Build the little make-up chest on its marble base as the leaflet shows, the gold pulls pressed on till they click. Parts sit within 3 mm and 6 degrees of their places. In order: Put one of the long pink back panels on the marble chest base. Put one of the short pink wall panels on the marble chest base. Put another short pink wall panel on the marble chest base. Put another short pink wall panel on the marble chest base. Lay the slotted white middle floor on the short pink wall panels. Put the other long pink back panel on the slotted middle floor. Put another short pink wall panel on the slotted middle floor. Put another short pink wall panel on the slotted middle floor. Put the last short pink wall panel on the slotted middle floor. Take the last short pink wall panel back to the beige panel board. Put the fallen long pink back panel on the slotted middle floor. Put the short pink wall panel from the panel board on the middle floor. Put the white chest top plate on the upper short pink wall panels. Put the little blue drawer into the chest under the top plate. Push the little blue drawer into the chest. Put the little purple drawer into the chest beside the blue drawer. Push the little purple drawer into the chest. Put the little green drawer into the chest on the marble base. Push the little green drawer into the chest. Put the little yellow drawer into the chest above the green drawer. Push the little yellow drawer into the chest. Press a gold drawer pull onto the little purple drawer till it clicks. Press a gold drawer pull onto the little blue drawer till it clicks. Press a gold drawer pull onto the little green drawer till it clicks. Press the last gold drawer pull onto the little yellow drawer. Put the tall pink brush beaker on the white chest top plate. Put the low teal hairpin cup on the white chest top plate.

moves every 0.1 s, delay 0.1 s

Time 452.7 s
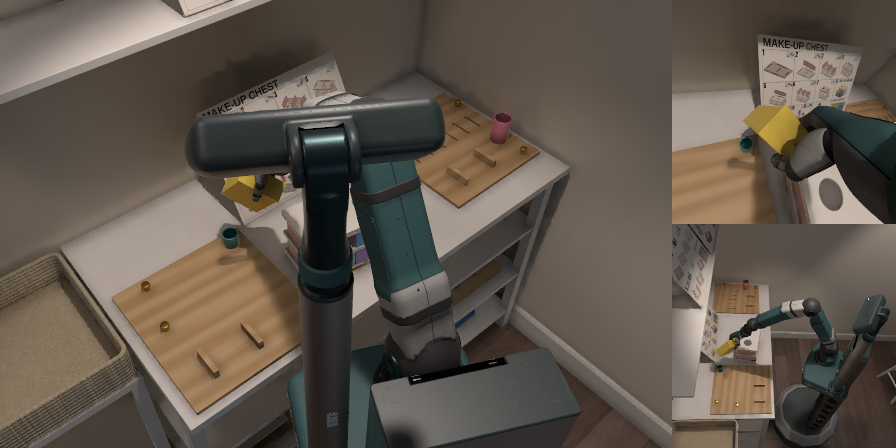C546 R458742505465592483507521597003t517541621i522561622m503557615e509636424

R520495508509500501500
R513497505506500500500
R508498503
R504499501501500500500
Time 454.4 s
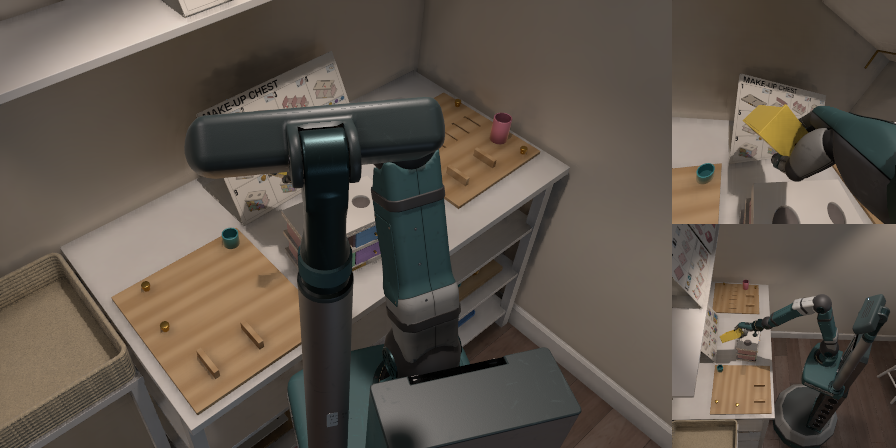C546 R472734509464592516499483598003t517541621i522561622m503557615e518631415

hold
R500500500
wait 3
R499499499
hold
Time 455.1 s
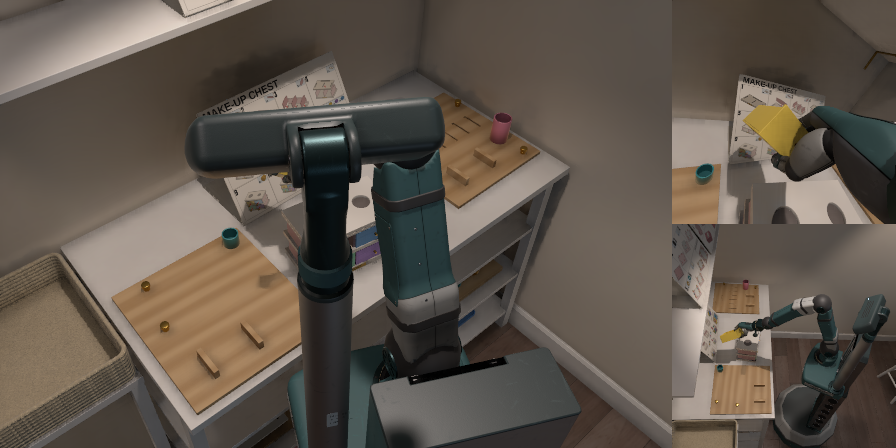C546 R472734510464592516498482598003t517541621i522561622m503557615e518630415

hold
hold
B496500504
B484500515
B468499529
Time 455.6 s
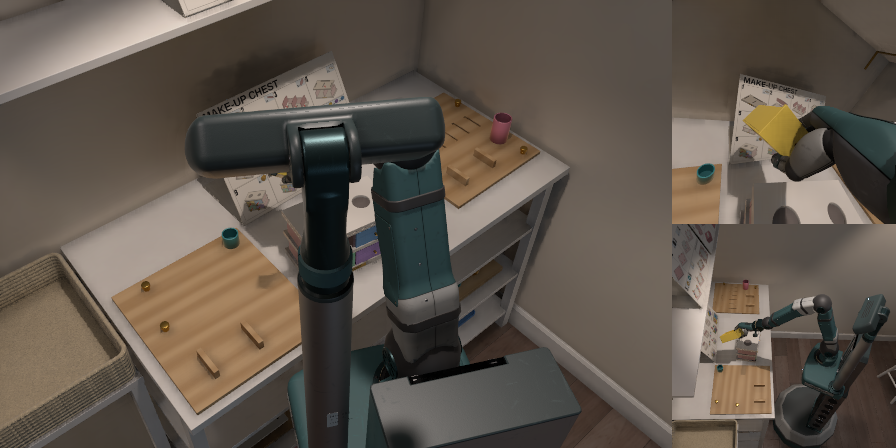C546 R471734509464592516498482598003t517541621i522561622m503557615e518630414

R500498496 B455498542
B449498547
B451498545
R500500501500500500500 B458498539
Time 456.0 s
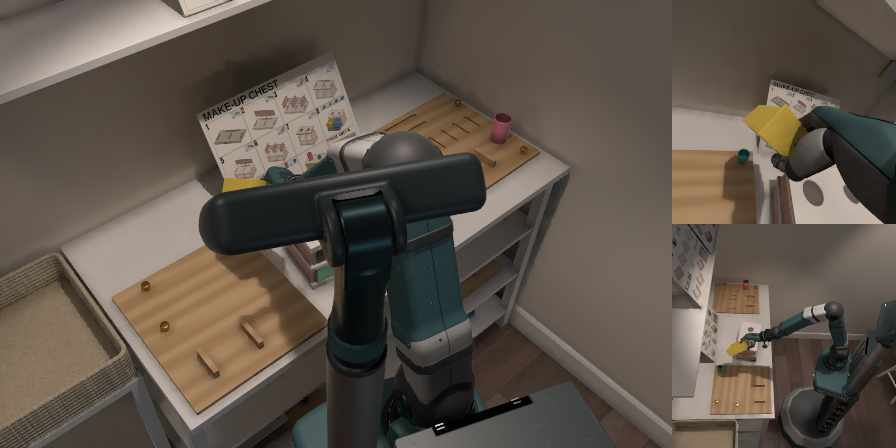C546 R461734483462592512487482597003t517541621i522561622m503557615e518630395

R500500501 B470499527
B486500510
R500501503 B492500492
B485500474
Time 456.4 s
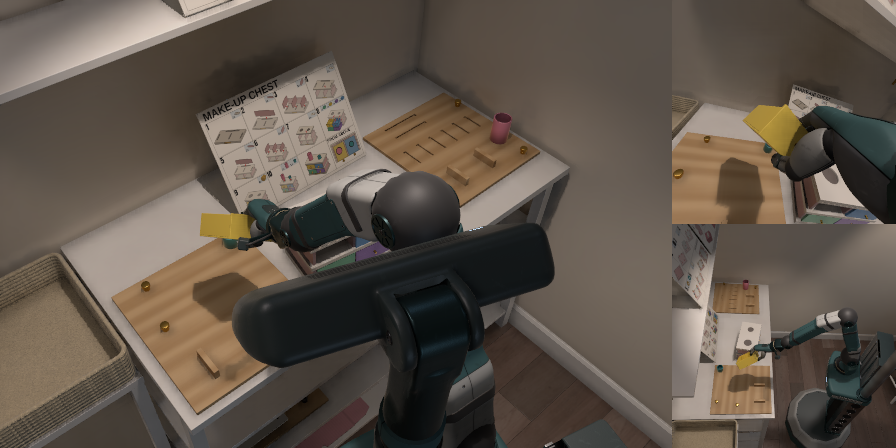C546 R456734463462592509479482596003t517541621i522561622m503557615e520630381

R501498499 B473501457
R503496496 B465501445
R502499499 B461502441
B463502442
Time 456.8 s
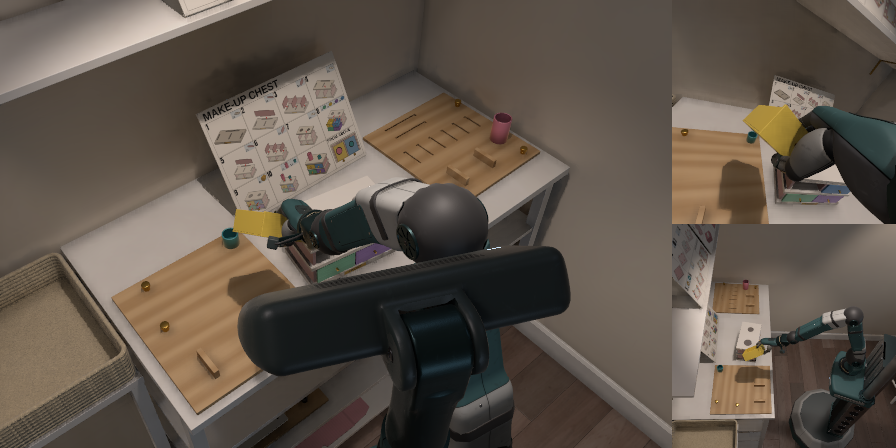C546 R475734464463592513490482598003t517541621i522561622m503557615e529630374

B469501452
B478501468
B490500485
R498501501
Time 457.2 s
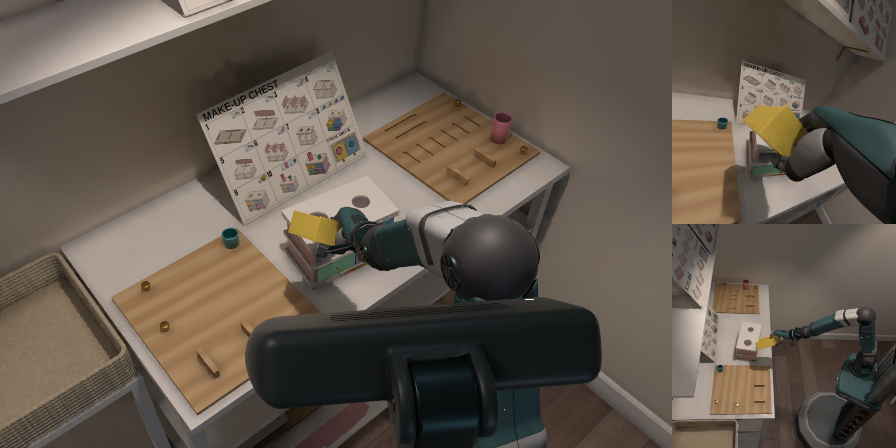C546 R498734460465592519504482598003t517541621i522561622m503557615e539630363

hold
hold
R501498499
hold
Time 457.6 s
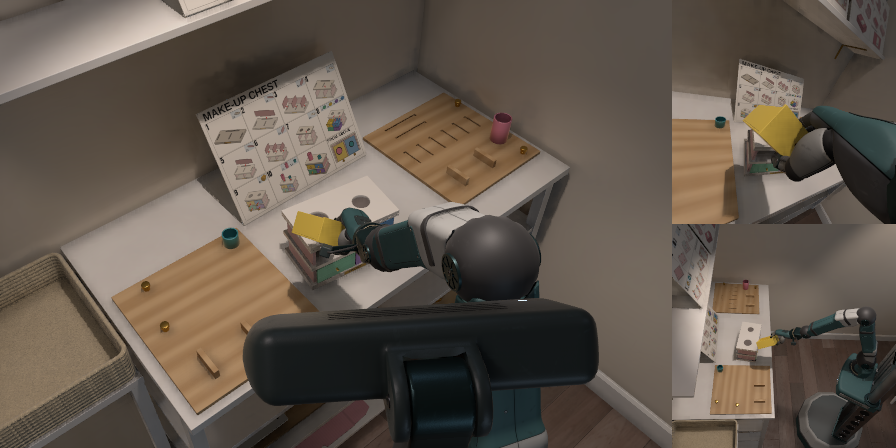C546 R499734460465592518505482598003t517541621i522561622m503557615e539630363

hold
hold
hold
R502504500502499500500
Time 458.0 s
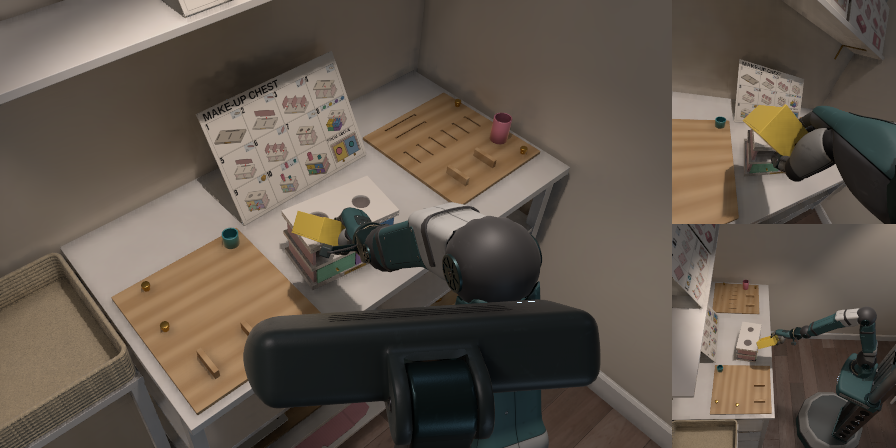C546 R499734460465592518505482598003t517541621i522561622m503557615e539630362

R504510500506499499500
R509518500510498498500
R513526499515497497500
R515533499518497496500
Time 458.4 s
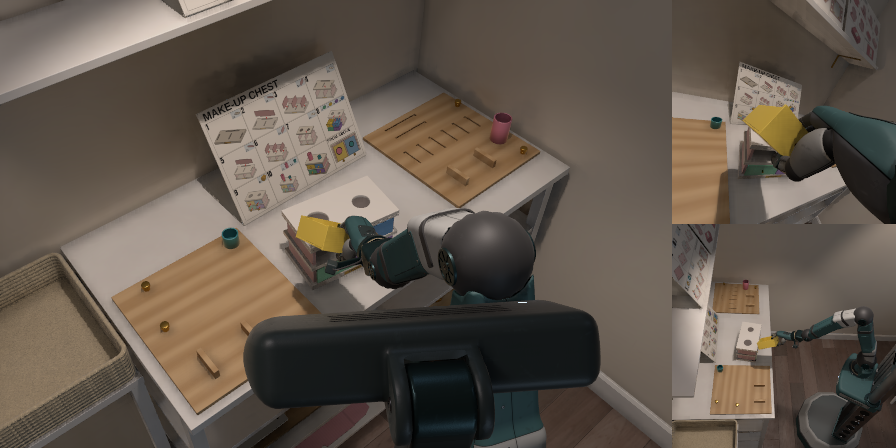C546 R501740460467590528502471596003t517541621i522561622m503557615e538632366

R516537499520497494500
R517538499521498494500
R517538498521499494500
R517538498521500493500
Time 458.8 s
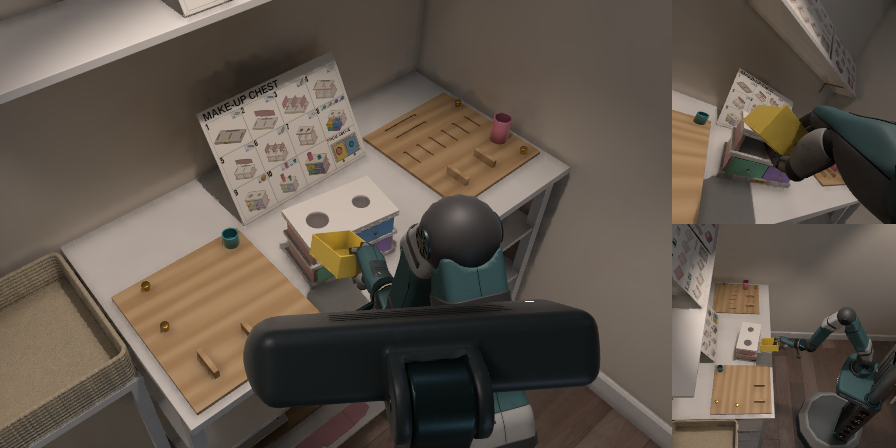C546 R509756461473580553495444582003t517541621i522560622m503557614e535643384

R516538498520500492500
R514535499518501493500
R511530501516501494500
R504524507512501496500
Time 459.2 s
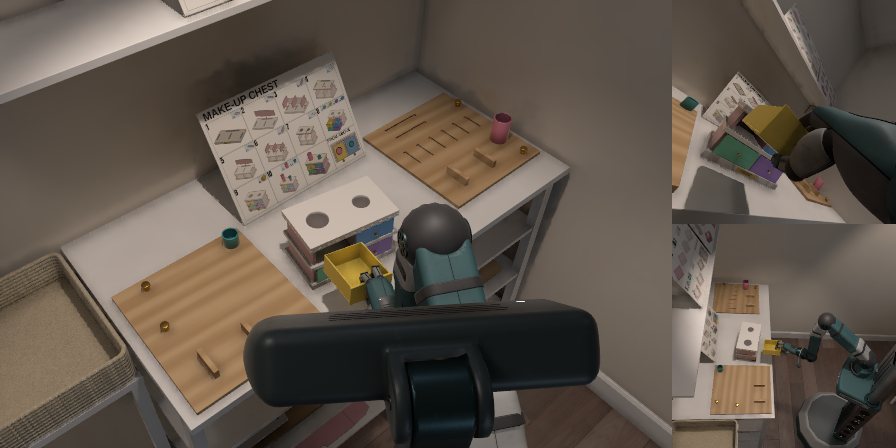C546 R515771461481564574487424563003t517541621i522560622m504556614e532667404

R498518513508500497500
R495512513
R495506510501499500500
R497502505
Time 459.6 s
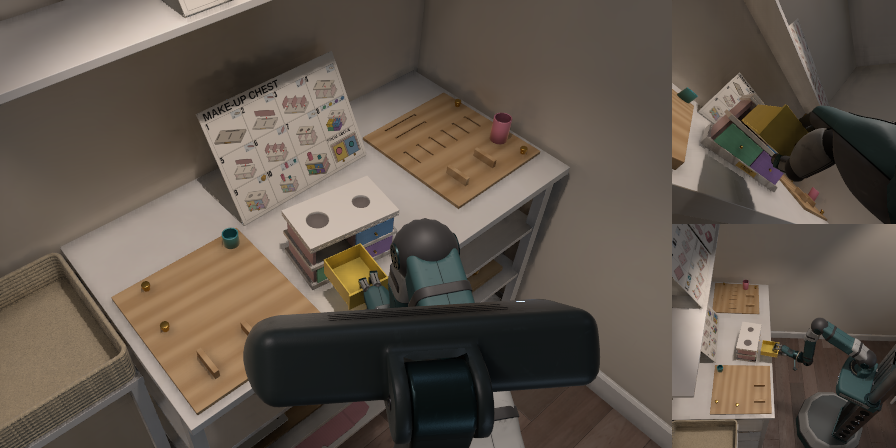C546 R515778466484557580484418555003t517541621i522560622m504556614e531682411

hold
R500499500
hold
R500499501
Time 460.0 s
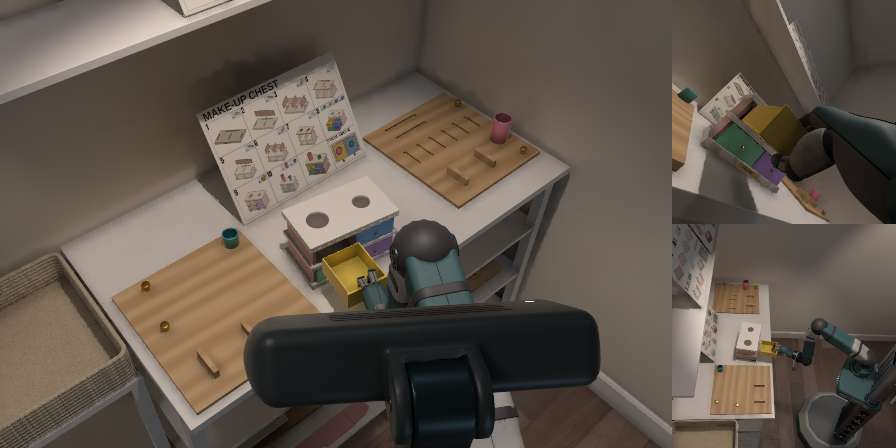C546 R514778467483557580484418555003t517541621i522560622m504556614e531682411

R498499504
R496499508499500500500
R496499509
R496499508
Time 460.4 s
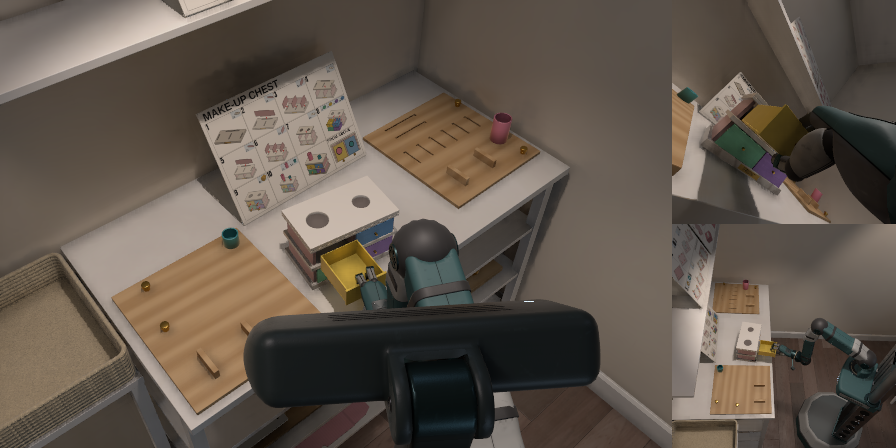C546 R513778469483558580484419556003t517541621i522560622m504556614e530682411

R496499507500499500500
R496499507
R496499507
R497500506
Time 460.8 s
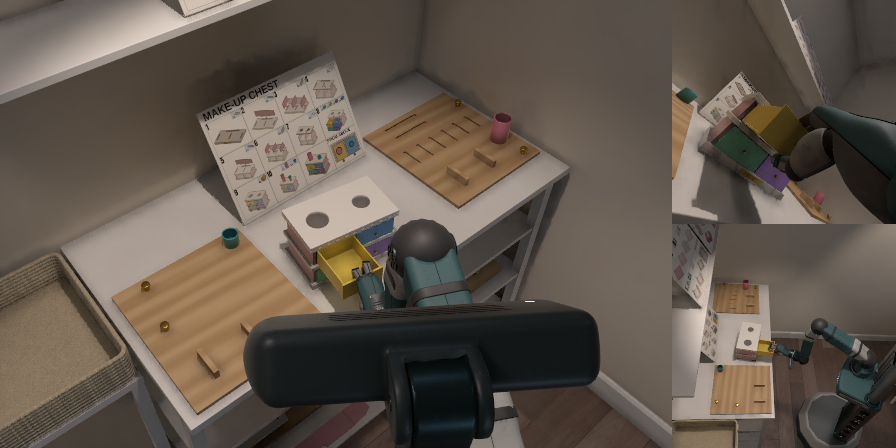C546 R511777473482558580484419556003t517541621i522560622m504556614e530682411

hold
hold
hold
R496499506
R493499513500499500500
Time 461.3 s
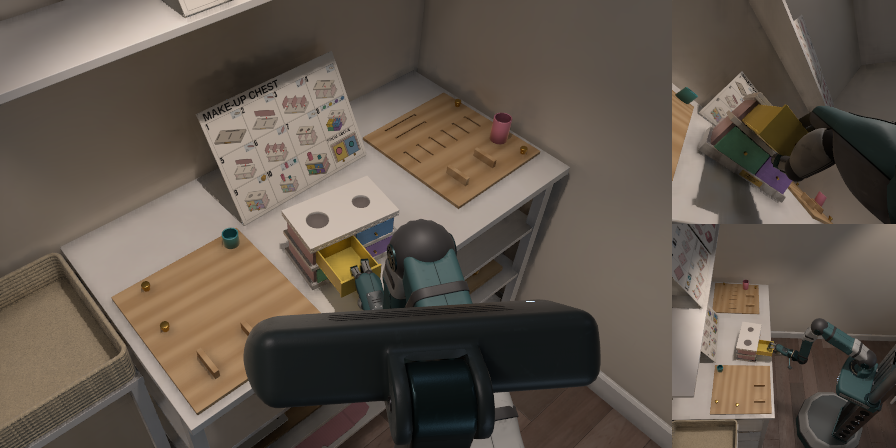C546 R511778474482558579484419556003t517541621i522560622m504556614e530682411

R490500517
R489500518500499500500
R490499516500499500500
R493499512
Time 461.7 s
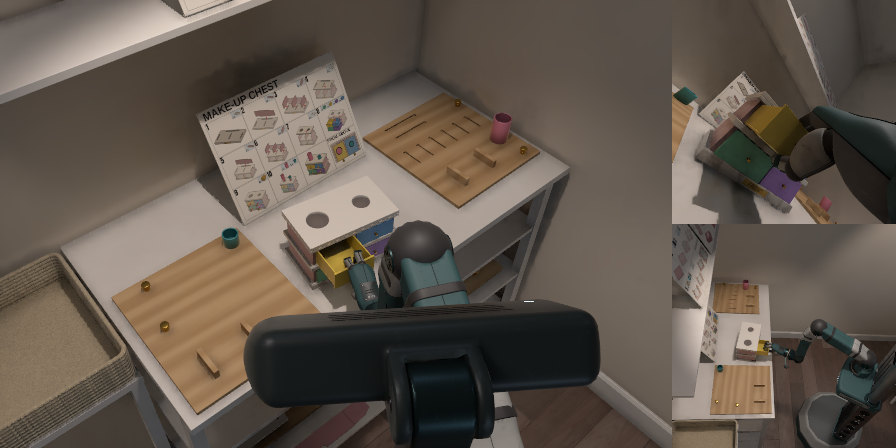C546 R506778481481558579483419556003t517541621i522560622m504556614e529683411

R496500506
hold
hold
hold
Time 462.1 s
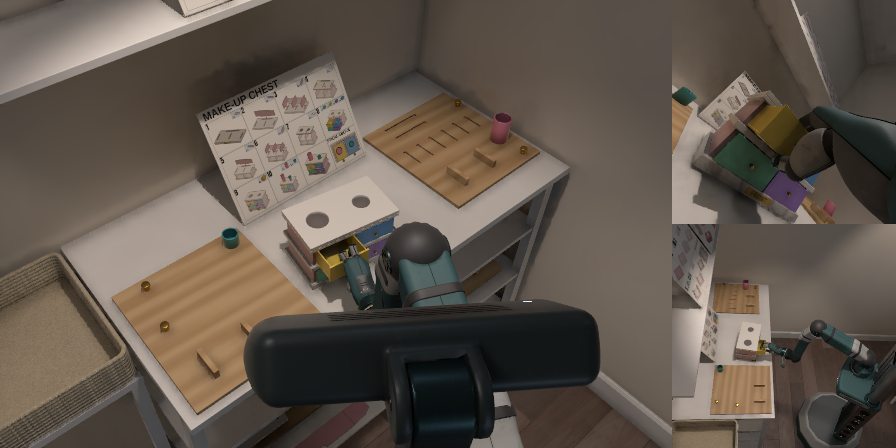C546 R504777484481558579482419555003t517541621i522560622m504556614e528683411

hold
Rt501510496i500503499m499505503
Rt499485500i499508499m500509500
Rt500484500i499509500m500510501
Rt500478502i497516503m500514505
Rt500485502i499517502m500515505
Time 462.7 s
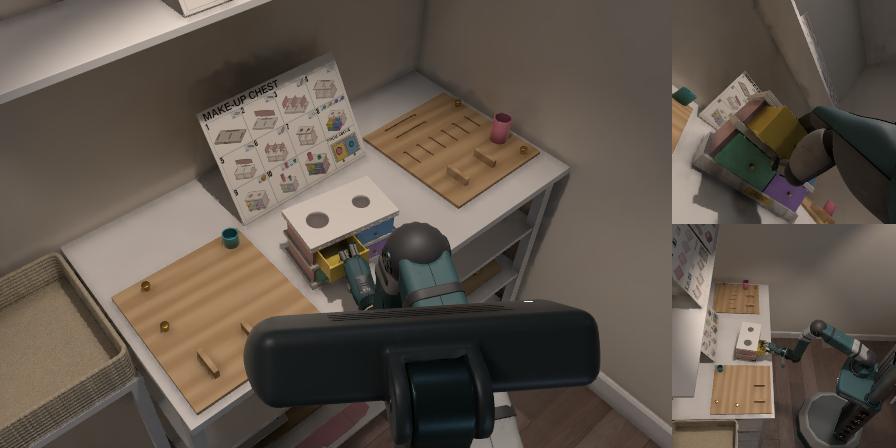C546 R504777484481558579482419555019t516532621i522567621m503564615e528683411

Rt499498502i500517501m500516504
Rt499505501i501514500m500517503
Ri501507501m501511503
Rt500504501m501507503
